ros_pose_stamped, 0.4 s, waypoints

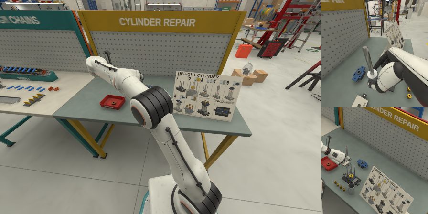R 744 211 184, 63 -10 -77, -16 -99 0, 25, tips 20 34 176, 21 97 178, 9 64 89, -14 60 80, -31 60 72. Base. Camera 24 145 589, 72 -11 -69, -16 -99 0
pose: {position: {x: 0.7444, y: 0.2108, z: 0.1843}, orientation: {x: 0.937, y: -0.076, z: 0.340, w: 0.027}}
gripper: {position: 0.0251}
thumb: {thumb_x: 0.0200, thumb_y: 0.0343, thumb_z: 0.1761}
index: {index_x: 0.0213, index_y: 0.0972, index_z: 0.1777}
middle: {middle_x: 0.0092, middle_y: 0.0643, middle_z: 0.0886}
ring: {ring_x: -0.0140, ring_y: 0.0600, ring_z: 0.0795}
little: {little_x: -0.0311, little_y: 0.0596, little_z: 0.0723}
base: {forward: 0.0000, left: 0.0000, turn_left: 0.000}

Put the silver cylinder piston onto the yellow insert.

pose: {position: {x: 0.6721, y: 0.1331, z: 0.2443}, orientation: {x: 0.928, y: -0.148, z: 0.336, w: 0.057}}
gripper: {position: 0.0100}
thumb: {thumb_x: 0.0245, thumb_y: 0.0643, thumb_z: 0.1681}
index: {index_x: 0.0255, index_y: 0.0683, index_z: 0.1693}
middle: {middle_x: 0.0092, middle_y: 0.0643, middle_z: 0.0885}
ring: {ring_x: -0.0141, ring_y: 0.0604, ring_z: 0.0791}
little: {little_x: -0.0306, little_y: 0.0596, little_z: 0.0723}
